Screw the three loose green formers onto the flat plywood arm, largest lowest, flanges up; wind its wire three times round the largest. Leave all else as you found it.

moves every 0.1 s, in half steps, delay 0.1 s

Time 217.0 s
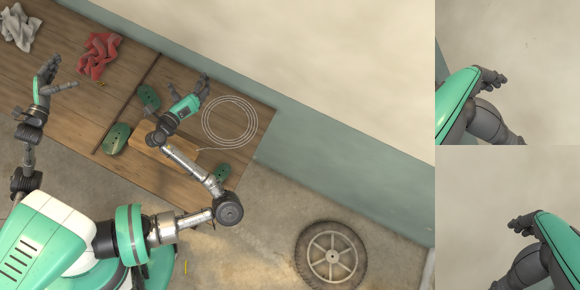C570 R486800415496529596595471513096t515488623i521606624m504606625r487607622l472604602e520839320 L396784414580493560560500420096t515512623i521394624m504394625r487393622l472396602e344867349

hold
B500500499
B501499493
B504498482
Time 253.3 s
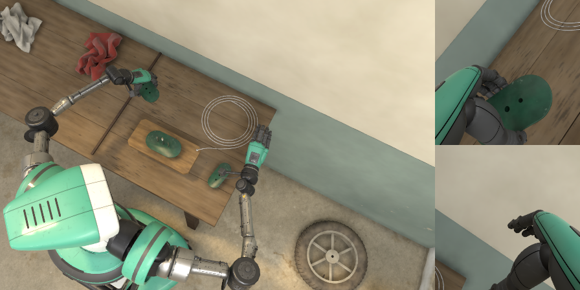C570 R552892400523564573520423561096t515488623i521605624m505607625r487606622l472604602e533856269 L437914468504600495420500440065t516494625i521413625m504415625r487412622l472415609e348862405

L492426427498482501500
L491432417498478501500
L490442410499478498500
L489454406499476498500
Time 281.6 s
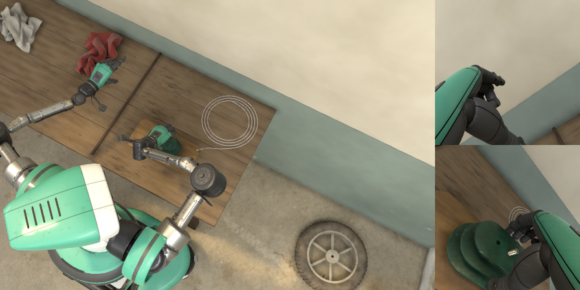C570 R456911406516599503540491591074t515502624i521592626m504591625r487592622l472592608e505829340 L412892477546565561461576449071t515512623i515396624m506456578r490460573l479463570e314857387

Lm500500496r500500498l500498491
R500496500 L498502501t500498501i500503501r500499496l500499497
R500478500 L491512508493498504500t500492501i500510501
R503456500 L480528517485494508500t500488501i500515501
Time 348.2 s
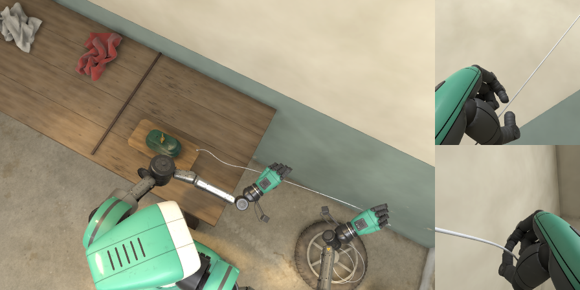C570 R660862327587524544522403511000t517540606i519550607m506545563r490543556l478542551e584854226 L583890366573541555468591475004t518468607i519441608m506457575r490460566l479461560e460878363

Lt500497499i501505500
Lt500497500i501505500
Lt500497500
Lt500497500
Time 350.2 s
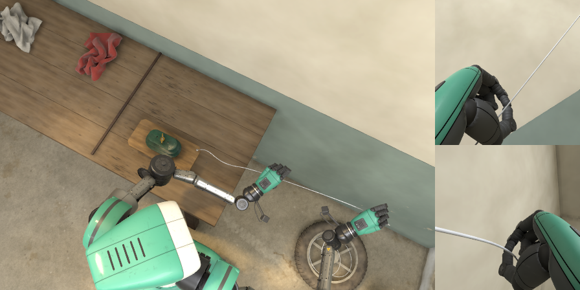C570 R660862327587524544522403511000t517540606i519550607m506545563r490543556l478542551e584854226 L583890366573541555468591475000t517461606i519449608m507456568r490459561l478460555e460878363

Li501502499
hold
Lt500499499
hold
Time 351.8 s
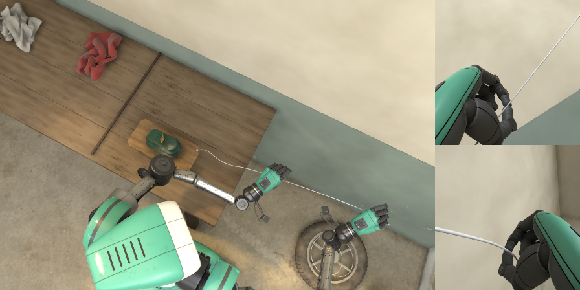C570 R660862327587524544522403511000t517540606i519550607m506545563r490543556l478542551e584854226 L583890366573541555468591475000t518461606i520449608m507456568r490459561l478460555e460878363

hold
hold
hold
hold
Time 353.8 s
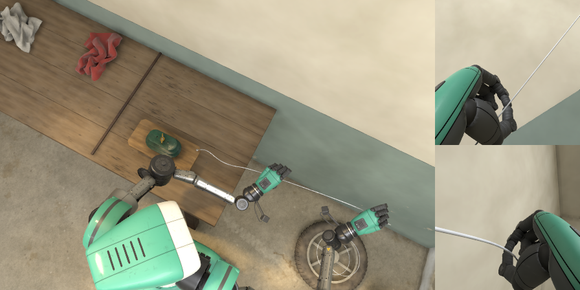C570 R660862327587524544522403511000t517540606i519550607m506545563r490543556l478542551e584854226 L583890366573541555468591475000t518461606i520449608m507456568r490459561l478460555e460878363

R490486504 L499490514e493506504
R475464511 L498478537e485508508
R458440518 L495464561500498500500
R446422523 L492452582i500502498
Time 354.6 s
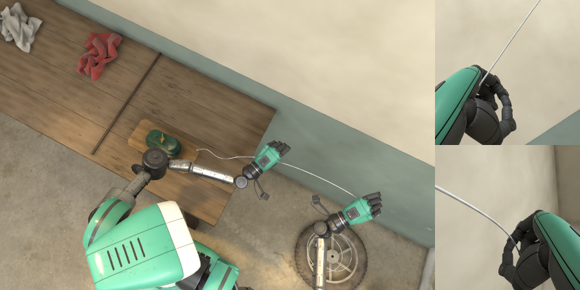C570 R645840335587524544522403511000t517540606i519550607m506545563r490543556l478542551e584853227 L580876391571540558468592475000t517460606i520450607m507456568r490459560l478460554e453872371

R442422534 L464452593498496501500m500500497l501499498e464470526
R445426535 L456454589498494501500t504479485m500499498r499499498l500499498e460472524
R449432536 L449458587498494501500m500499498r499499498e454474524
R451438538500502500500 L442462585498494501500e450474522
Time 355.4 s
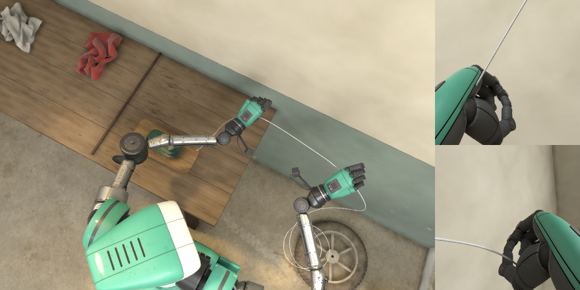C570 R623812350587524543522403511000t517540606i519550607m506545563r490543556l478542551e589844245 L559860428565544562468590470000t517459606i520450607m507455563r490457556l478458551e433861380

R457472533500502500500 L420488573495496504500e440484510
R457478533 L417490572495496504500e440484507
R457484530 L415494569495494504500
R460492527500498500500 L413502568494494505500
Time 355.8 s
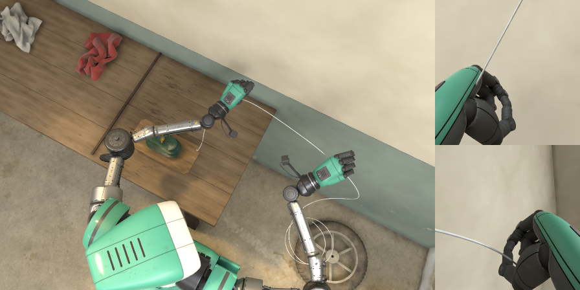C570 R614807358587524542522403511000t517540606i519550607m506545563r490543556l478542551e589840255 L541857444562547563467588466000t517459606i520450607m507455563r490457556l478458551e420858382

R460498524 L412508564494496505500
R460504521 L412514561494496505500e446492496
R460508519500498500500 L411522559494496505500e448492495
R462510517e497490524 L411526556494496505500e451498492
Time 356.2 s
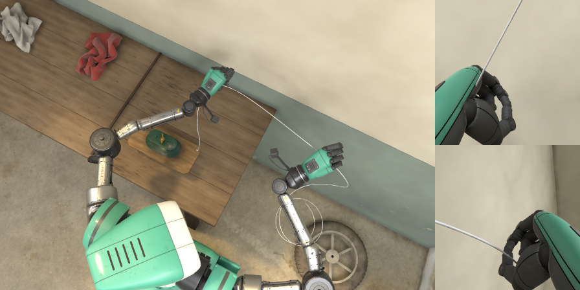C570 R605807363587524543522403511000t517540606i519550607m506545563r490543556l478542551e589838261 L523860458557552563465585461000t517459606i520450607m507455563r490457556l478458551e408856381

R464514516500498500500e496490522 L410536552494496505500e451506490
R462514512 L412540548494498505500
R466518506 L412552542492498507500
R470518505 L415556537492498507500
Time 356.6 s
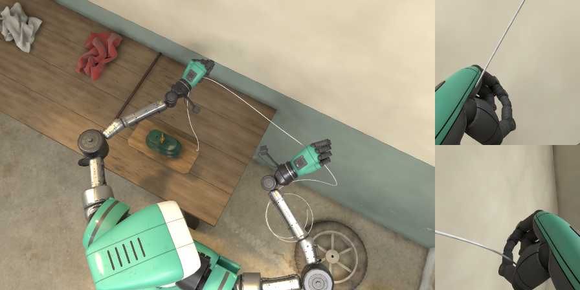C570 R597810366587524544521403511000t517540606i519550607m506545563r490543556l478542551e588837266 L504868469554558562463582456000t517459606i520450607m507455563r490457556l478458551e399859379

R473520502 L419560531492498507500
R473522500 L420566527492498507500
R475522498 L421570522491498508500
R475524498 L421574516491498508500
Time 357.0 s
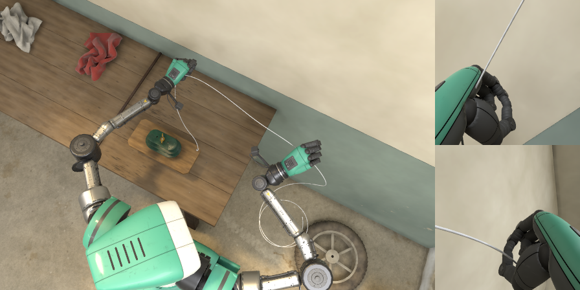C570 R591815366586524544522403511000t517540606i519550607m506545563r490543556l478542551e588838269 L486882475550564559459577451000t517459606i520450607m507455563r490457556l478458551e392864376

R476528500 L424576511491498508500
R477530499 L425580505491496508500
R477532499e498500513 L426578498491496508500
R479534500 L428578494489496509500
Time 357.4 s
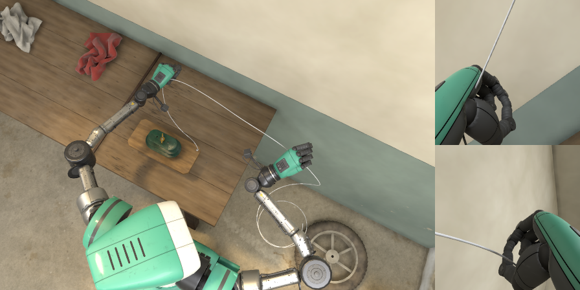C570 R586821366586524544522403511000t517540606i519550607m506545563r490543556l478542551e588839271 L470899477544570556456571445000t517459606i520450607m507455563r490457556l478458551e385871371

R479532500 L429578488488496508500
R482532500502500499500 L429578480488496508500
R487528501 L430576471488496508500
R492520499 L432572464488496508500
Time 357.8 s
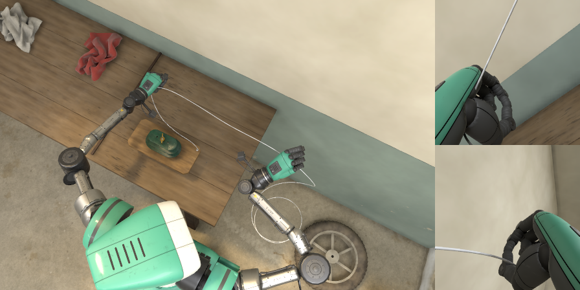C570 R582828366587523544521403510000t517540606i519550607m506545563r490543556l478542551e588840274 L454916474538577551454564438000t517459606i520450607m507455563r490457556l478458551e378875365

R497510497500500497500 L432568456489496509500
R503502495 L433562445489494509500
R509498495 L435550438490494506500
R509496495 L441538435493492504500
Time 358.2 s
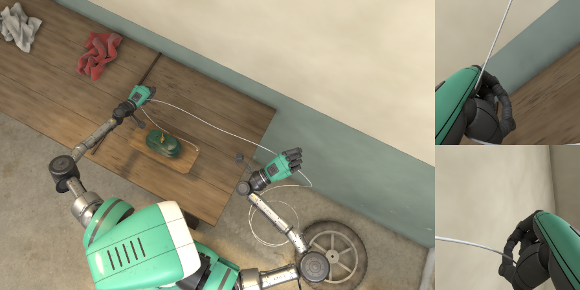C570 R582830366587522544520402510000t517540606i519550607m506545563r490543556l478542551e588841274 L439930463531583546453556431000t517459606i520450607m507455563r490457556l478458551e369875357

R507496496 L447528437496492501500
R505498496 L456518443498492501500e461492452
R503500497 L465510457498494501500
L483504478
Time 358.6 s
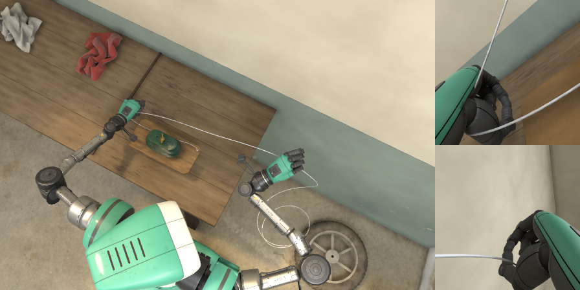C570 R583829365587522544520402510000t517540606i519550607m506545563r490543556l478542551e588841272 L428935451527585546457553427000t517459606i520450607m507455563r490457556l478458551e360873347

hold
hold
hold
hold
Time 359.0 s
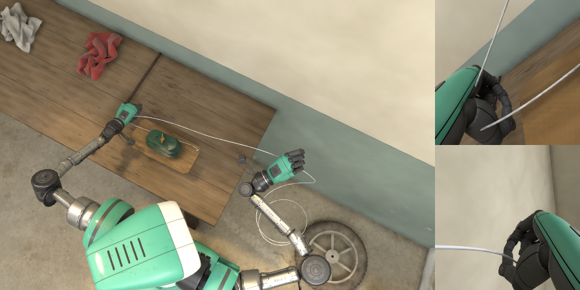C570 R584830365587522544520402510000t517540606i519550607m506545563r490543556l478542551e588841272 L427936449526585546457553427000t517459606i520450607m507455563r490457556l478458551e360873347

hold
hold
R498498501 L500500500
hold
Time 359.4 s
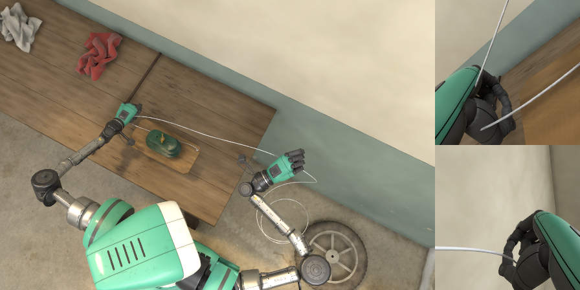C570 R583830365587522544520402510000t517540606i519550607m506545563r490543556l478542551e588841272 L427936449526585546457553427000t517459606i520450607m507455563r490457556l478458551e360873347

hold
hold
hold
hold
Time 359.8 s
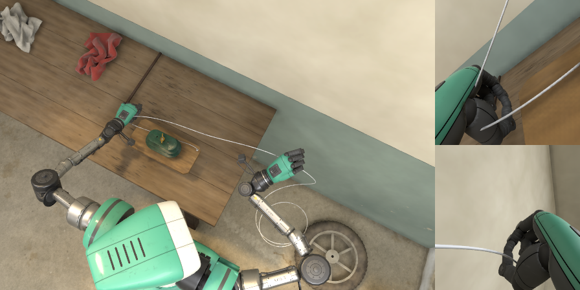C570 R583829365587522544520402510000t517540606i519550607m506545563r490543556l478542551e588841273 L427936449526585546457553427000t517459606i520450607m507455563r490457556l478458551e360873346

hold
hold
hold
hold
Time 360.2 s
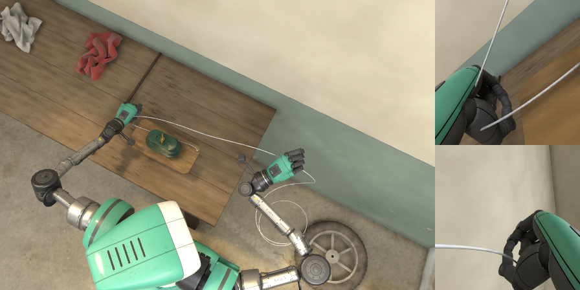C570 R583829365587522544520402510000t517540606i519550607m506545563r490543556l478542551e588841272 L427936449526585546457553427000t517459606i520450607m507455563r490457556l478458551e360873346

hold
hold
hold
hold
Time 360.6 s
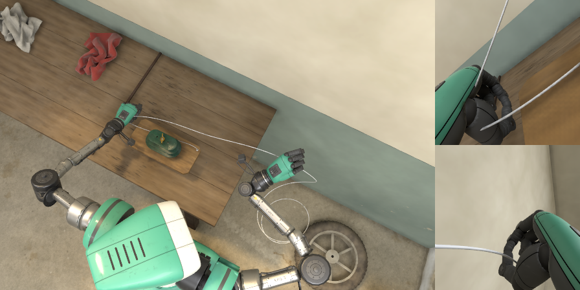C570 R583829365587522544520402510000t517540606i519550607m506545563r490543556l478542551e588841272 L427936449526585546457553427000t517459606i520450607m507455563r490457556l478458551e360873346

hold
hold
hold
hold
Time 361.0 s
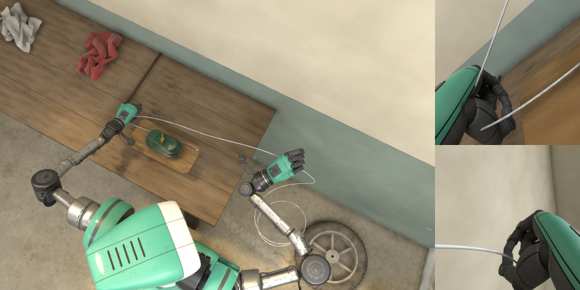C570 R583829365587522544520402510000t517540606i519550607m506545563r490543556l478542551e588841272 L427936449526585546457553427000t517459606i520450607m507455563r490457556l478458551e360873346

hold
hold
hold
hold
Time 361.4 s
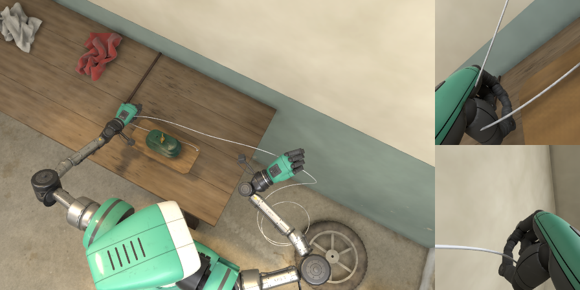C570 R583829365587522544520402510000t517540606i519550607m506545563r490543556l478542551e588841272 L427936449526585546457553427000t517459606i520450607m507455563r490457556l478458551e360873346

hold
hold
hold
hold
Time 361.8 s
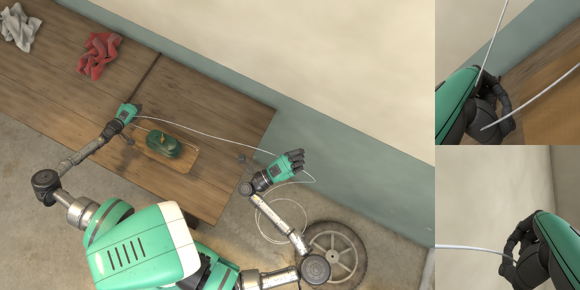C570 R583829365587522544520402510000t517540606i519550607m506545563r490543556l478542551e588841272 L427936449526585546457553427000t517459606i520450607m507455563r490457556l478458551e360873346

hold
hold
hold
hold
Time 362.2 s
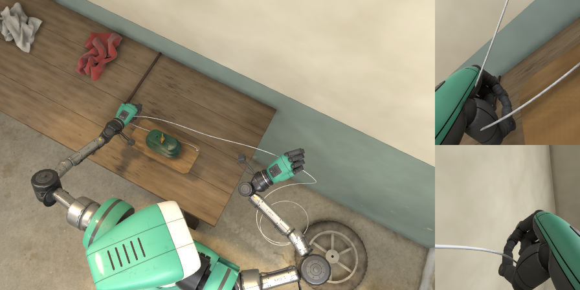C570 R583829365587522544520402510000t517540606i519550607m506545563r490543556l478542551e588841272 L427936449526585546457553427000t517459606i520450607m507455563r490457556l478458551e360873346

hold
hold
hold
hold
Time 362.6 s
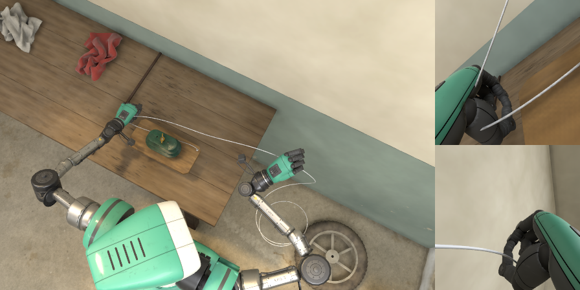C570 R583829365587522544520402510000t517540606i519550607m506545563r490543556l478542551e588841272 L427936449526585546457553427000t517459606i520450607m507455563r490457556l478458551e360873346

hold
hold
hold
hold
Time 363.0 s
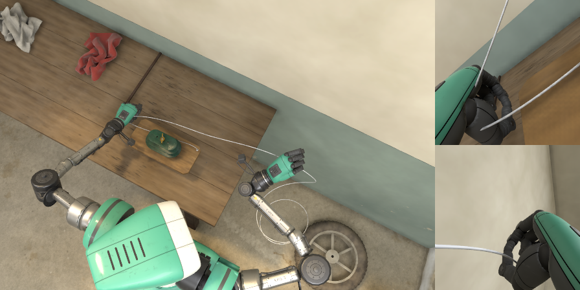C570 R583829365587522544520402510000t517540606i519550607m506545563r490543556l478542551e588841272 L427936449526585546457553427000t517459606i520450607m507455563r490457556l478458551e360873346

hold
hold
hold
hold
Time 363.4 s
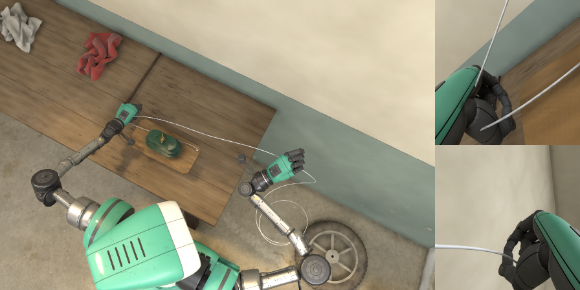C570 R583829365587522544520402510000t517540606i519550607m506545563r490543556l478542551e588841272 L427936449526585546457553427000t517459606i520450607m507455563r490457556l478458551e360873346

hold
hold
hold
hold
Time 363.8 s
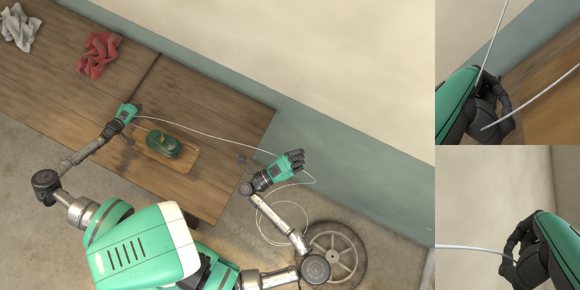C570 R583829365587522544520402510000t517540606i519550607m506545563r490543556l478542551e588841272 L427936449526585546457553427000t517459606i520450607m507455563r490457556l478458551e360873346

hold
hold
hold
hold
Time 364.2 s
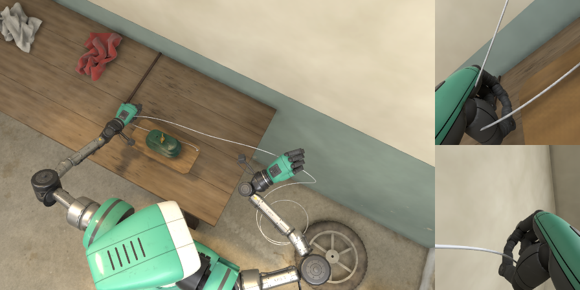C570 R583829365587522544520402510000t517540606i519550607m506545563r490543556l478542551e588841272 L427936449526585546457553427000t517459606i520450607m507455563r490457556l478458551e360873346

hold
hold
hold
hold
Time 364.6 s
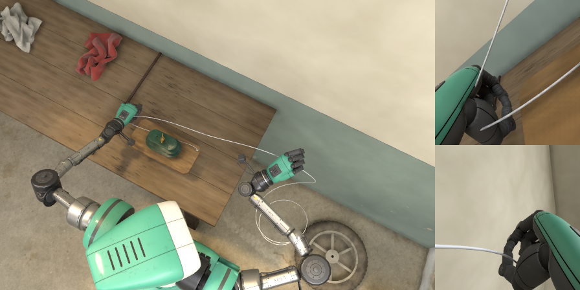C570 R583829365587522544520402510000t517540606i519550607m506545563r490543556l478542551e588841272 L427936449526585546457553427000t517459606i520450607m507455563r490457556l478458551e360873346

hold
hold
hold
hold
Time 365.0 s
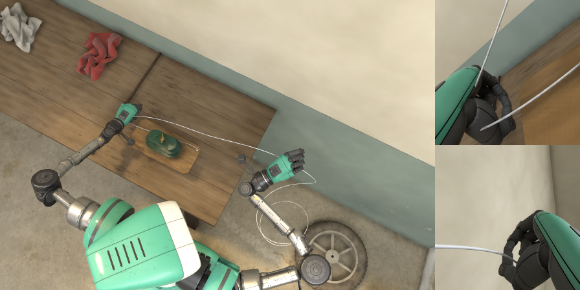C570 R583829365587522544520402510000t517540606i519550607m506545563r490543556l478542551e588841272 L427936449526585546457553427000t517459606i520450607m507455563r490457556l478458551e360873346

Le501488507
hold
Le502484511
hold
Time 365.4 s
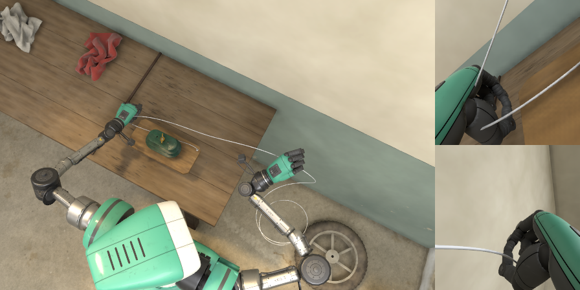C570 R583829365587522544520402510000t517540606i519550607m506545563r490543556l478542551e588841272 L427936449526585546458553427000t517459606i520450607m507455563r490457556l478458551e360870348

Le502482511
R499496498 L499498498502500499500
R495488491 L494482490507496496500
R491474484 L488470474512494492500
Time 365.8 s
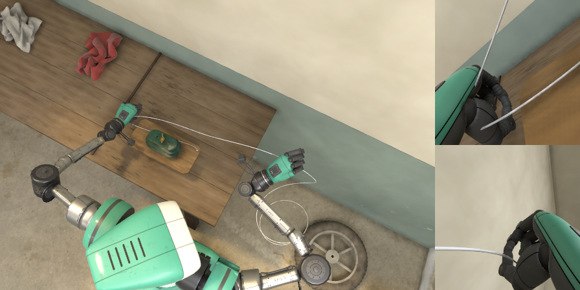C570 R583829365587522544520402510000t517540606i519550607m506545563r490543556l478542551e588841272 L427936449526584547458554427000t517459606i520450607m507455563r490457556l478458551e359866349

R487462476502500499500e499482487 L489454460521492487500e489472494
R486454472 L491448450528490486500e490432495
R491454468 L494446439535490482500
R494456466500502500500 L506450437537492481500
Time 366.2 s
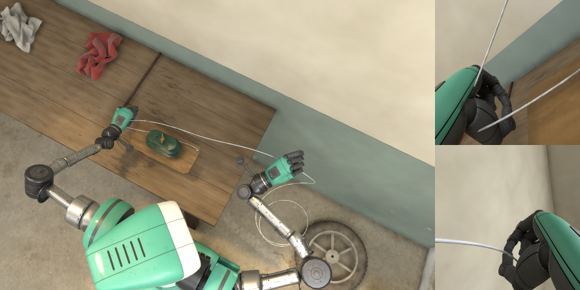C570 R581821360587521544519402509000t517540606i519550607m506545563r490543556l478542551e588837269 L424926441528573562469568434000t517459606i520450607m507455563r490457556l478458551e357852348

R499464466 L508462442535492482500
R501464465502502499500 L512464447535494485500
R505466461 L518466447535498485500
R508468458499502498500 L522468446536500484500
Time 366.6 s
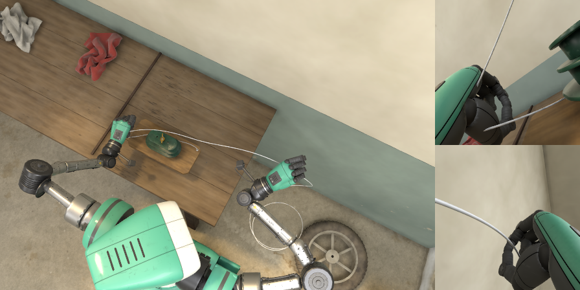C570 R581813352588521543519402509000t517540606i519550607m506545563r490543556l478542551e589836262 L426917430532551580481586453000t517459606i520450607m507455563r490457556l478458551e357853348

R510470454499504498500 L526472445536502484500e495552486
R510470451e500504457 L532472440535504485500e499550487
R506468447502502499500e499502453 L540476430531510486500t504479485e503536497
R501460441503502497500e498498452 L552476420525516489500e505532496
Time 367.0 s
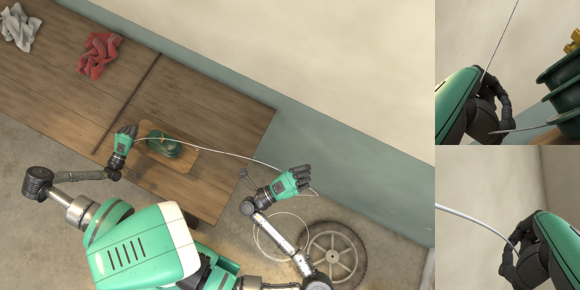C570 R583806343589520542518402509000t517540606i519550607m506545563r490543556l478542551e589837253 L433909418538525589490597476000t517459606i520450607m507455563r490457556l478458551e357863346

R494468444503504497500e500502463 L554494410513520494500
R488464452502504496500 L556504409502520499500
R489464467502502496500 L564514415493518504500
R494464478502502496500 L569522421490516506500
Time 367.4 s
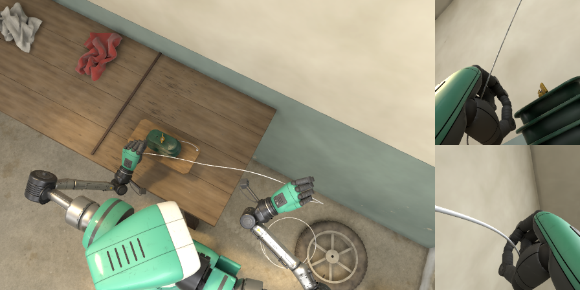C570 R581799331590517540516401507000t517540606i519550607m506545563r490543556l478542551e588837247 L445908399550517585492598485000t517459606i520450607m507455563r490457556l478458551e357869344

R498462489502502496500 L574528427487512509500
R495458494503502495500 L577532430485510510500
R490458498503502495500 L578534431485510510500
R485456498502502493500 L579536436485510510500
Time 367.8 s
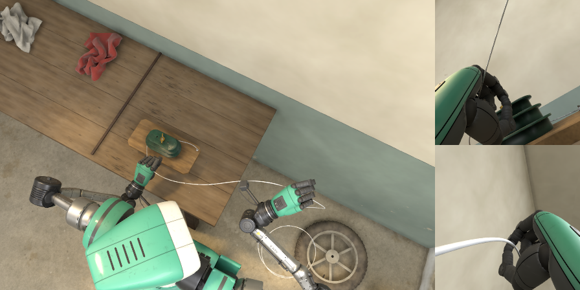C570 R580790329591513539512401505000t517540606i519550607m506545563r490543556l478542551e588835249 L461914383555528579484596477000t517459606i520450607m507455563r489457556l478458551e359881340

R479456497503502492500 L581538440486512512500
R476456500503502492500e493472519 L582538442486514512500
R476464503503502492500 L586538446485514513500
R477472504502502493500 L590534451486514512500e545564487
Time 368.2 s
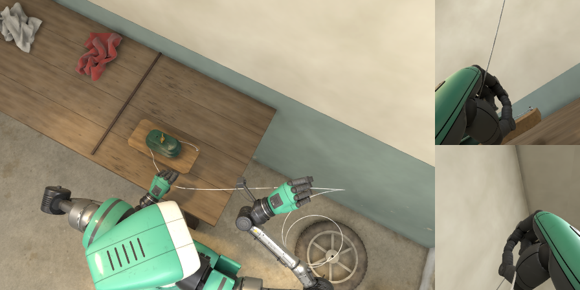C570 R576781329592508538507400503000t517540606i519550607m506545563r490543556l478542551e587829253 L479923370558541570474591469000t517459606i520450607m507455563r489457556l478458551e366895335

R484486509503500495500 L595530454488516511500e555562489
R492498512 L604524454489518509500e562562489
R503512513502500499500 L613518457492516509500e573564486
R511500485 L506496492501500502500l501501500 B500500500
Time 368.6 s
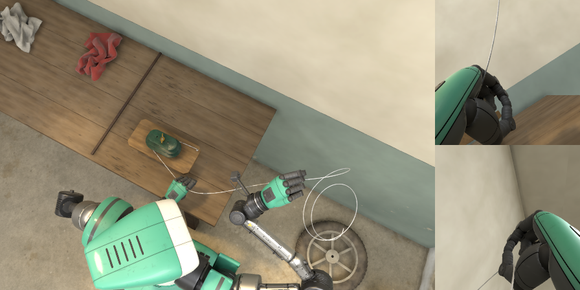C570 R571779334592504538503400502000t517540606i519550607m506545563r490543556l478542551e586827257 L496929367564550558464587465000t517459606i520450607m507455563r486457557l476457551e375904336

R518494469 L491496505505490503500t504481487i504517487m500500501r502500500 B500500500
Lt502489494i502508494m500502503r501502504l500500502
Lt501498499i500498499m500500506r501502507l502503505
Lt501501500i500495500m500501509r501502508l501502505
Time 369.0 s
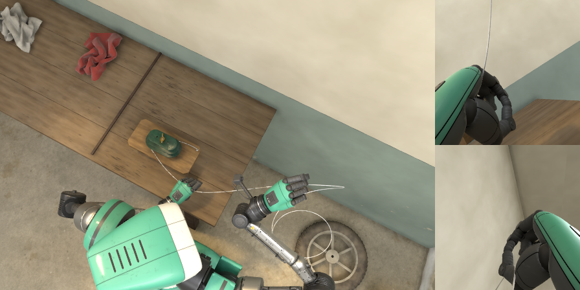C570 R573779330593504538504400501000t517540606i519550607m506545563r490543556l478542551e586828256 L497928364565550557463587466000t517459606i519450607m507457565r489458558l477459552e374903336

Lr500501506l501501503
Lm499500505r500501503l500500502
Lt500501500
Li499500500r500500501l501500502
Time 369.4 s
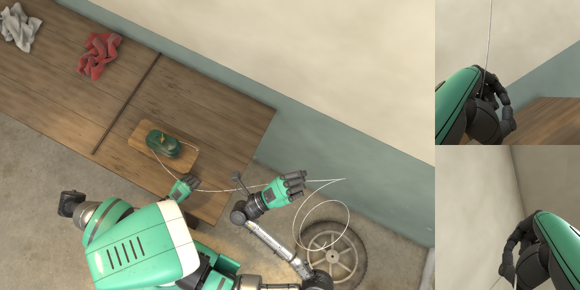C570 R573779331593504538503400502000t517540606i519550607m506545563r490543556l478542551e586828256 L496929365564550559464587466000t518460606i519445607m506457574r490460565l478461557e374903336

hold
Ll501500502
hold
hold
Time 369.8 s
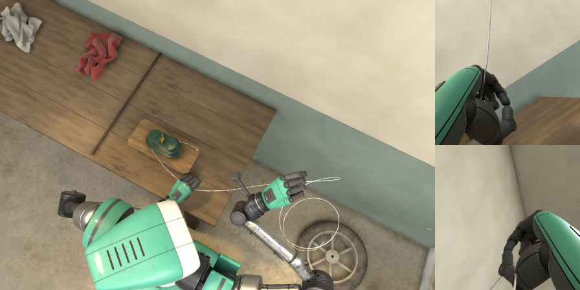C570 R572779332592504538503400502000t517540606i519550607m506545563r490543556l478542551e586828256 L496929366564550559464587466000t518461606i519445608m506457574r490460566l479461559e374903336

hold
hold
hold
Lr500501500
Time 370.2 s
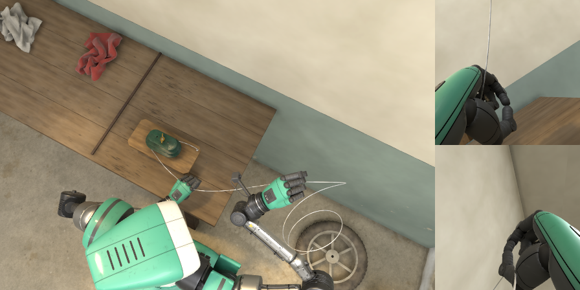C570 R572779332593504538503400502000t517540606i519550607m506545563r490543556l478542551e586828256 L496929365564550559464587466000t518461606i519445608m506457574r490460566l479461559e374903336

hold
hold
hold
hold
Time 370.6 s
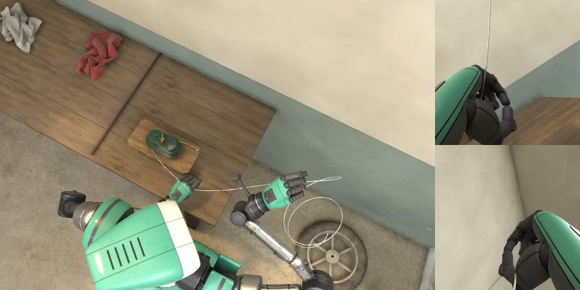C570 R572779332593504538503400502000t517540606i519550607m506545563r490543556l478542551e586828256 L496929365564550559464587466000t518461606i519445608m506457574r490460566l479461559e374903336

hold
hold
hold
Lr500499500
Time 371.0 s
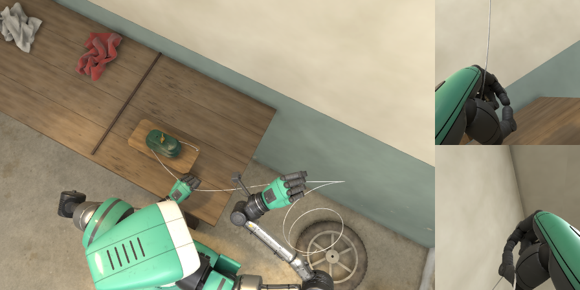C570 R572779332593504538503400502000t517540606i519550607m506545563r490543556l478542551e586828256 L496929365564550559464587466000t518461606i519445608m506457574r490460566l479461559e374903336

hold
hold
Lr500500499
hold
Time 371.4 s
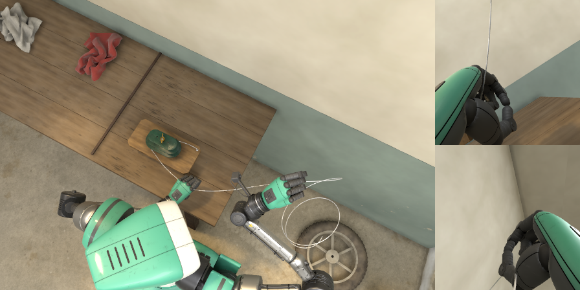C570 R572779332593504538503400502000t517540606i519550607m506545563r490543556l478542551e586828256 L496929365564550559464587466000t518461606i519445608m506457574r490459566l479461560e374903336

hold
hold
hold
hold
